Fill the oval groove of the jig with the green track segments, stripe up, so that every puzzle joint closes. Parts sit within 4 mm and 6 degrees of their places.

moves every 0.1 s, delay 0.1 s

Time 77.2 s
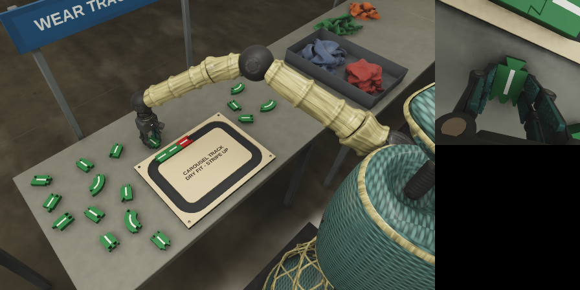C552 R424769470500600500433500425042e531657458

R501496500
R501489500500501500500
R503481500500505500500
R508476501500512500500
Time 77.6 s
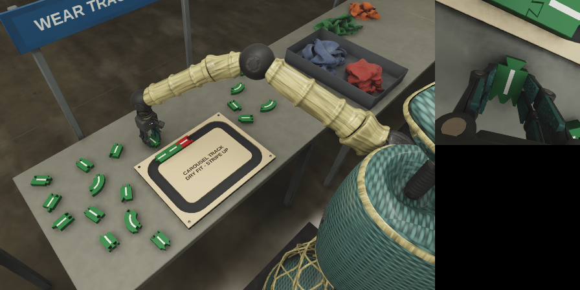C552 R424766470500600500432500427042e531655457

R515476502500521500500
R524482503500529500500
R533490504500534499500
R541496506500537499500
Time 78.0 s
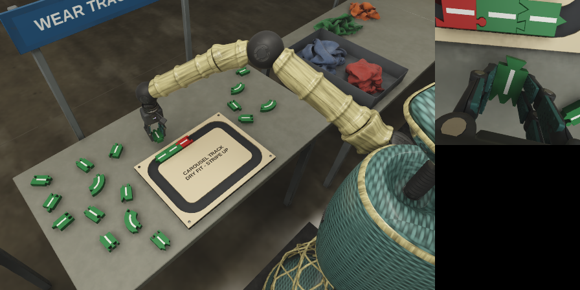C552 R433757471499600500411500455042e536643457

R547499507500538500500
R551499507500538500500
R551499507500538499500
R547499506500538499500
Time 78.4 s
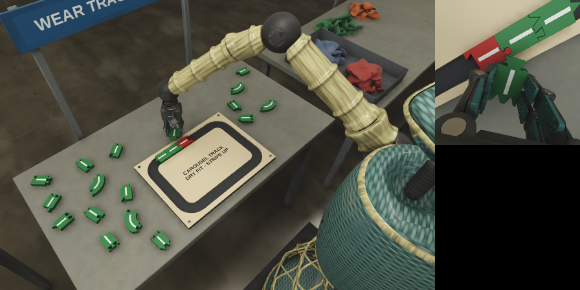C552 R456757475499600500402499519042e548624453

R541501506500537499500
R533502505500535499500e504483480
R523504503500529499500
R514505501500520499500
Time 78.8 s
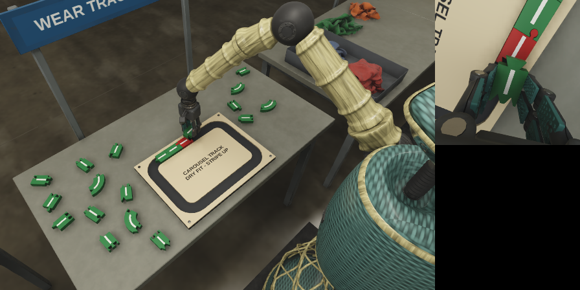C552 R470758477499600500422499562042e551616448

R507505500500512499500
R503503501
R501502500500501500500
hold
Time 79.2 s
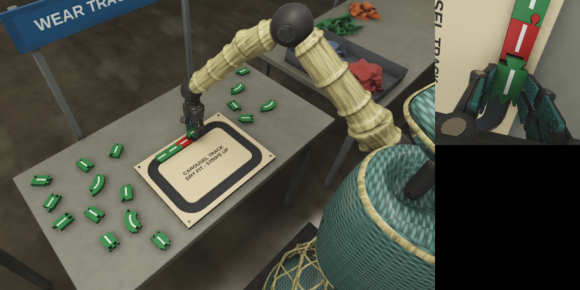C552 R473760478500600500432500573042e550616444

hold
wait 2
R499500499
R499501499
R499502499
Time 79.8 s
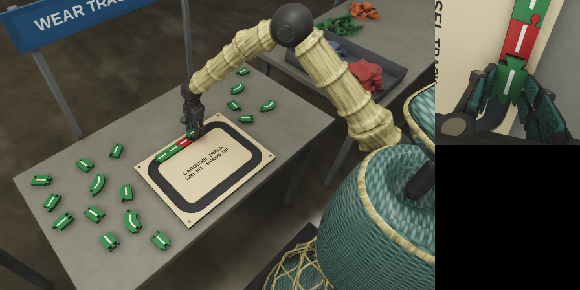C552 R473760477500600500432500573042e550616444

R499503499
R500506499
R500508499
R500509499
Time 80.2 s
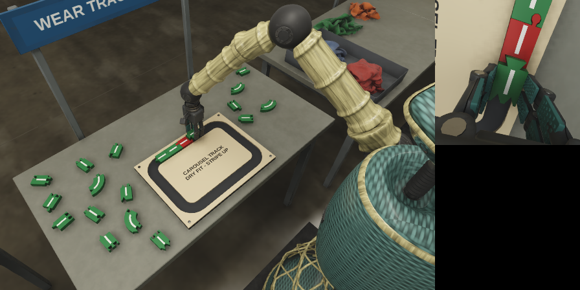C552 R473762477500600500432500573043e549617444

R500508499
R500506500
R500503500
hold
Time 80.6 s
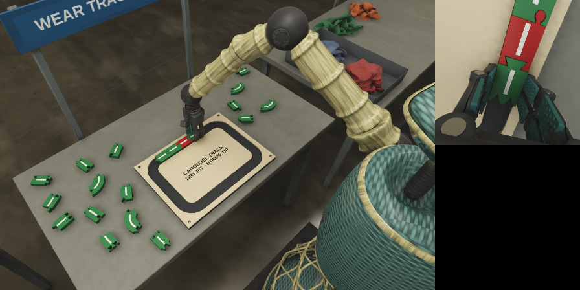C552 R473766477500600500432500573042e548619445

R500500499
hold
hold
R500500500500500500514
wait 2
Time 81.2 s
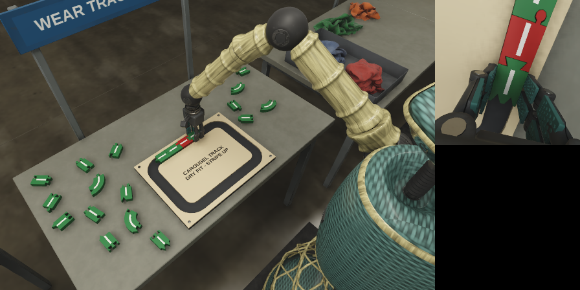C552 R473766477500600500432500573049e547619445

hold
R500498499
R500494499
R500490498
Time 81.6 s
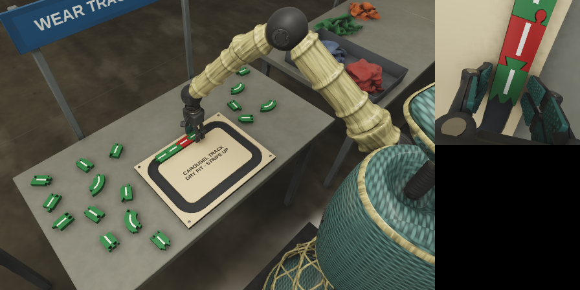C552 R473766477500600500432500573057e547619445

R499485494500496500500
R497484488500492500500
R495488479500487500500
R493494469500483500500
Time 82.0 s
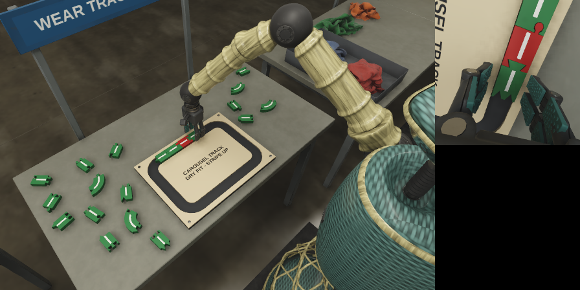C552 R472760474500600500428500569057e550615444

R491498458500481500500
R489500450500480500500
R488499445500480500500e492497477
R487500441500480500500
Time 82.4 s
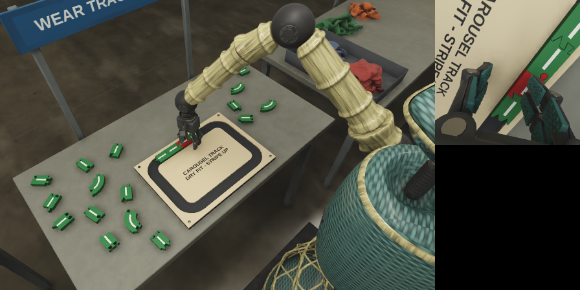C552 R468758457500600500411500546057e549613438

R487500440500480500500
R486500440499479500500
R486500441499480500500
R487500441499480500500
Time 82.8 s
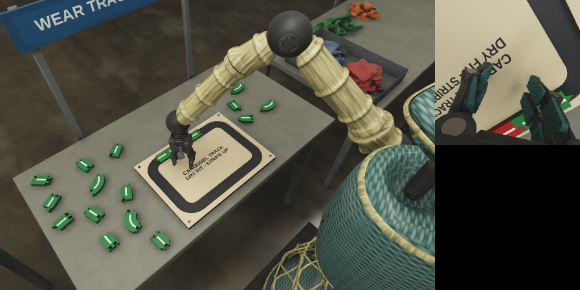C552 R463759431500600501401500516057e545613427

R487500439500480500500e489504475
R486500440500480500500e489505474
R486500439499480500500e489508477
R487500440499480500500e489509478
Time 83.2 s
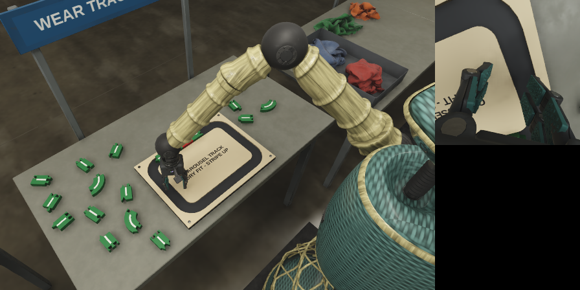C552 R457758404500600501401500486057e540615416

R487500441499480500500e488510478
R486500442499480500500
R488500444500480500500
R489502449500480500500
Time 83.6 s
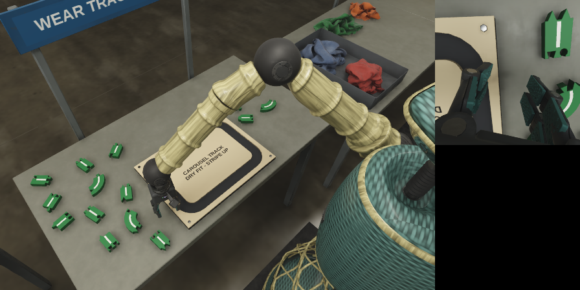C552 R451758378500600500410500456057e535619406

R491503458499481500500e487517499
R493505468499482501500e488518508
R495507481499487501500
R497507488499492500500
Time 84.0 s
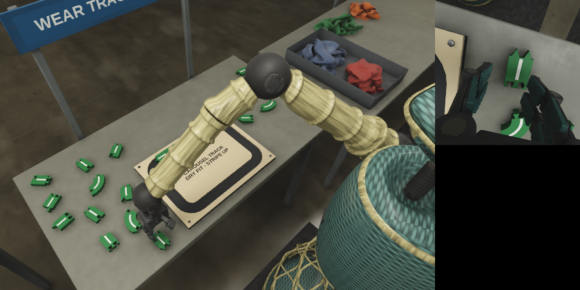C552 R447760359500600501427501432057e530626402

R499505493500496500500
R500504498500498500500
hold
hold
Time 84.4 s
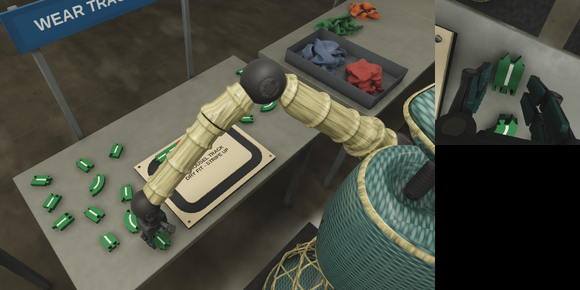C552 R446762355500600501433501426057e528629402

hold
R500500499
hold
hold
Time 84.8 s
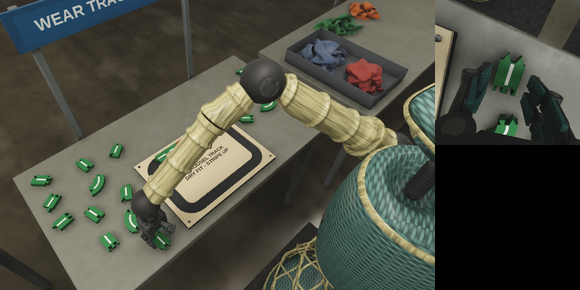C552 R446763355500600500433500426057e528630402

R501503500
R502507499
R501511499
R501512499e495508505
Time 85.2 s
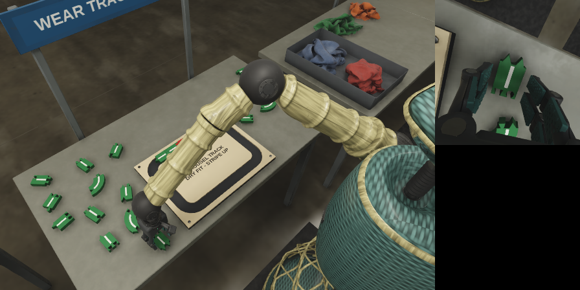C552 R447765355500600500433500426057e527630402

R501510499e494510509
R500508500e496508509
Re498505505
hold
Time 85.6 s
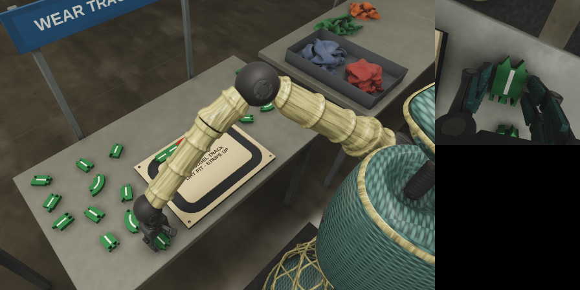C552 R447769355500600500433500426057e525635405

hold
hold
R500500500500500500477
hold
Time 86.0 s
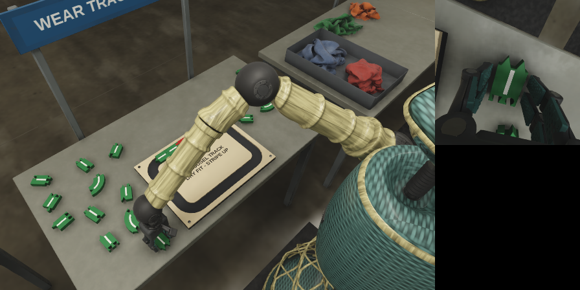C552 R447769355500600500433500426056e525635405

hold
hold
R500499500
R500493500
R501486502500502501500
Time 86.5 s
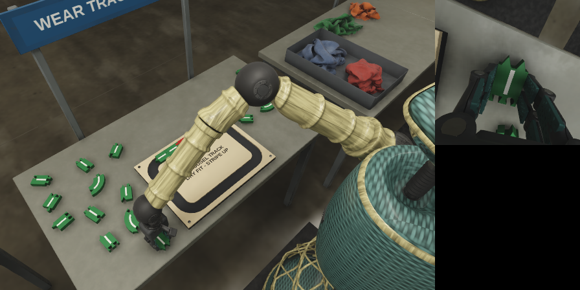C552 R447769355500600500433500426042e525635405

R503478506500505501500
R504475512500508500500
R506479522500512499500
R509487531499515499500
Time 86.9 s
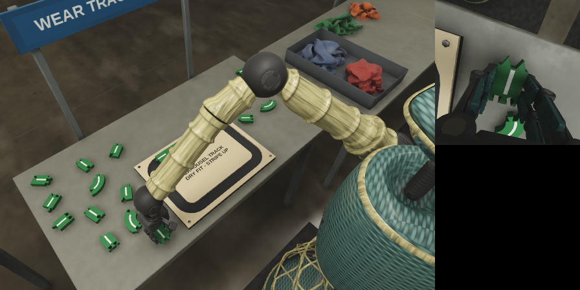C552 R448759359499600500426500433042e529628406

R512495541500517500500
R514498549500518500500
R516499554500518500500
R517499558500518500500
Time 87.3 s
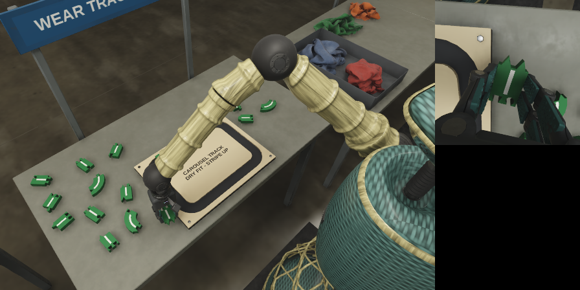C552 R453757378499600500411499454042e535621414

R517500559500519499500
R517500558501519499500
R517500558501518499500
R517499558501518500500
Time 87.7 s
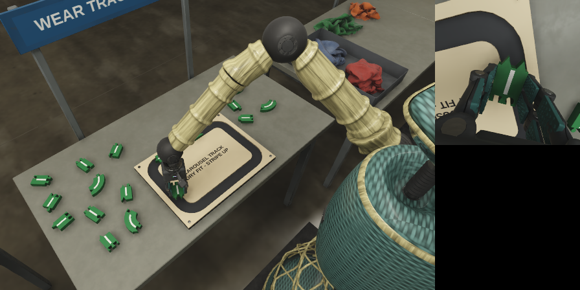C552 R461757404500600500402500481042e542616426

R518499558500518500500
R517500558500518500500
R517500558501518500500
R517499558501519499500
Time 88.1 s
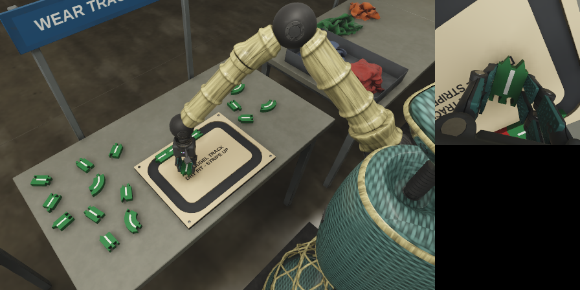C552 R468757430499600499400499509042e550612438

R517499558501519499500
R517500558501518500500
R516500558500518500500e513499519
R516499557500518500500e512501519
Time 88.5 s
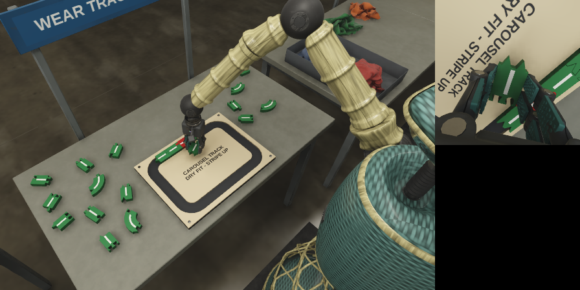C552 R476757456500600500407500537042e557611448

R515500554501518500500
R514501548501518500500
R512502540501518500500
R509503531501516499500
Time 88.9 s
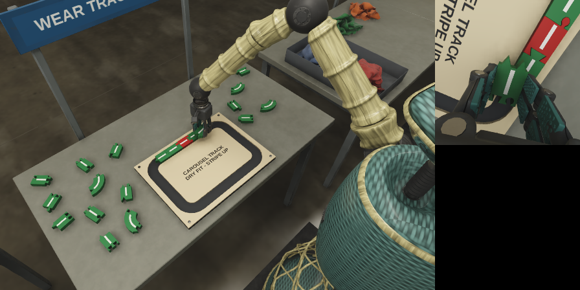C552 R482758479499600499421500561042e562612457

R506504520500512499500
R503505511500508500500
R501504505
R500502501501501500500
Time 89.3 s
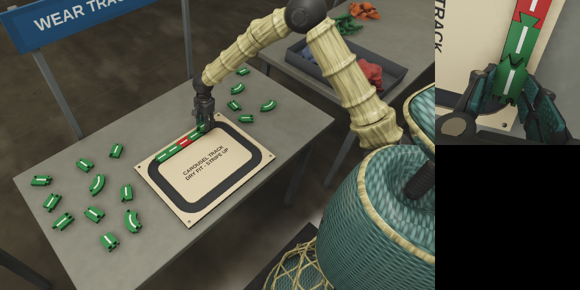C552 R484760488500600499432500573042e562614459

hold
R500500499
hold
hold
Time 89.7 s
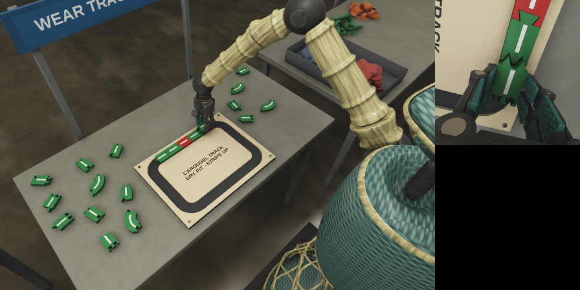C552 R484760488500600500432500574042e561614459

R500500499
R500501499
R500502499
R499503500
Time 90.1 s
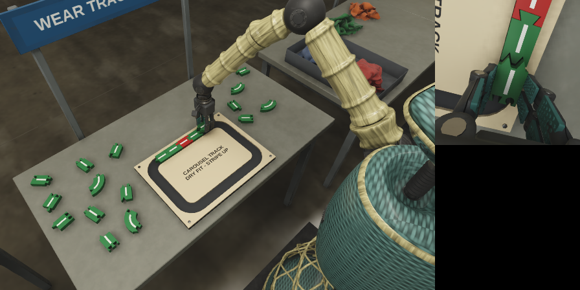C552 R484761488500600500432500574042e561615459

R499505500
R500507499
R500508499
R500508500
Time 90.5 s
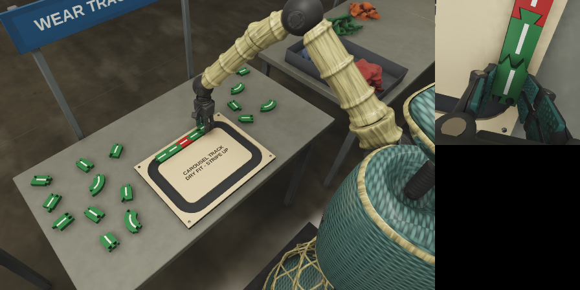C552 R484764487500600500432500574042e560616459

R500506500
R501503500
R501501499
R500500499
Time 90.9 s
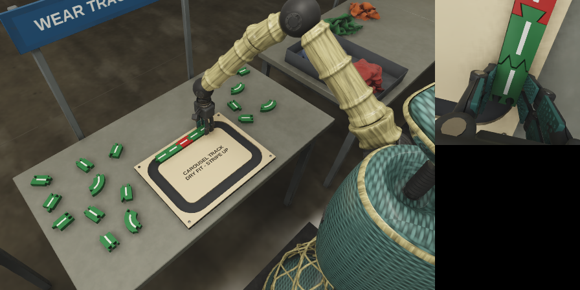C552 R484766488500600500432500574042e559618460

hold
hold
R500500500500500500523
hold
hold
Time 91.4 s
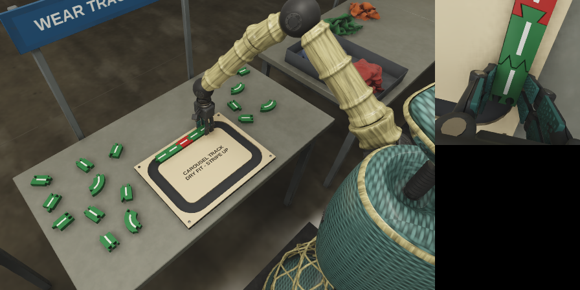C552 R484766488500600500432500574058e558618460

hold
R500498499
R500494499500501500500
R501489500500503500500
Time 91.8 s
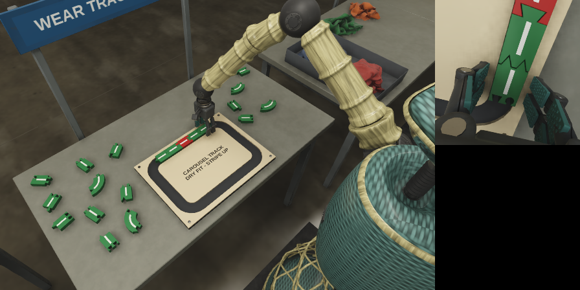C552 R484766488500600500432500574066e559618460

R504485502500508500500
R507484503500514500500
R512488506500523500500
R517494509500531500500
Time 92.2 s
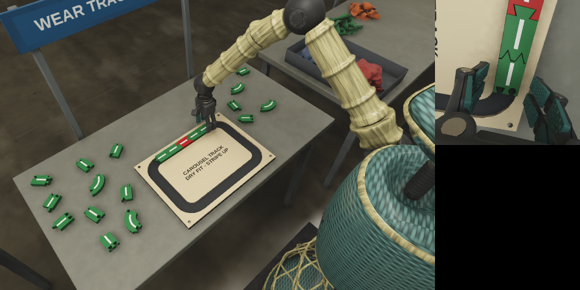C552 R486760488500600500442500581066e561614457

R524498512500535500500
R529499514500536500500
R532499516500537499500
R534500517500537499500
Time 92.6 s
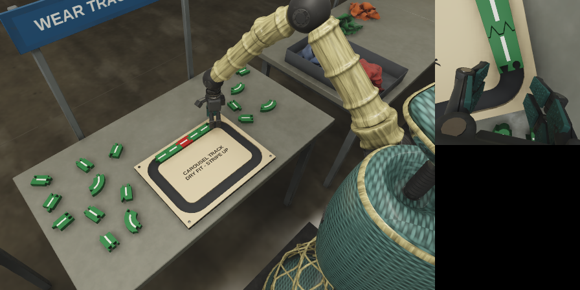C552 R497759495499600500497500600066e562608451

R534500517500537500500
R534499518500537500500
R535499518500537499500
R535500517500536499500e496498491
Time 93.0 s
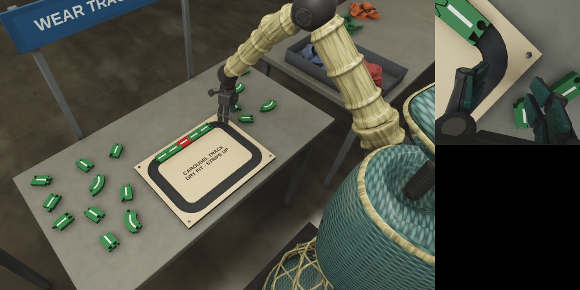C552 R510758502499600500545501589066e564606449

R534500517500536499500e496499492
R534500517500537499500
R534500518500537499500
R535500517500536499500
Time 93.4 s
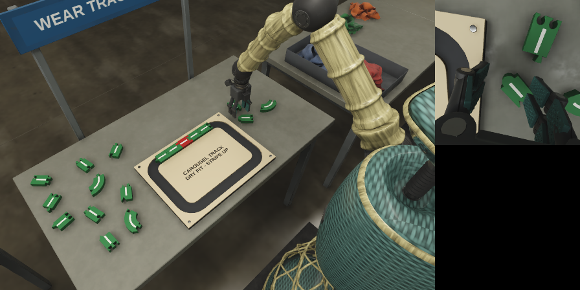C552 R526759510500600499586501550066e563605447

R534500517501537500500
R534500517501537500500
R535500517500536499500
R534500517500536499500
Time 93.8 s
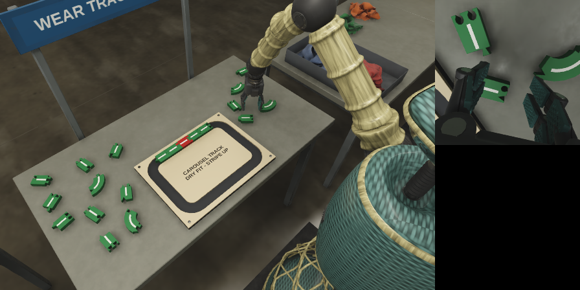C552 R541759518499600500600501495066e563606447

R531500516500537499500
R529500514500537499500
R524503512500535499500e485512500
R518505509501531500500e485513500
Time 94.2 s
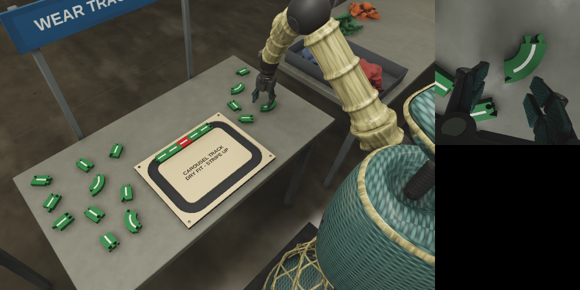C552 R555759525500600499582500442066e560609448

R512507506501524500500
R507506503500516499500
R503505501500508499500
R501504500
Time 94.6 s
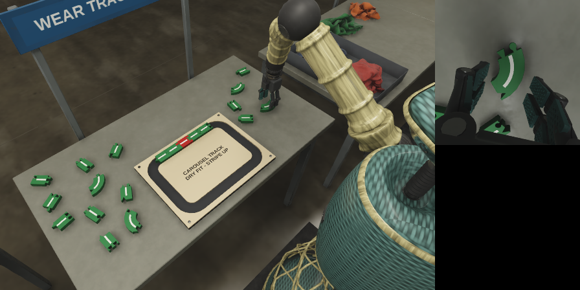C552 R561762528500600499554500416066e554614448

hold
hold
hold
hold
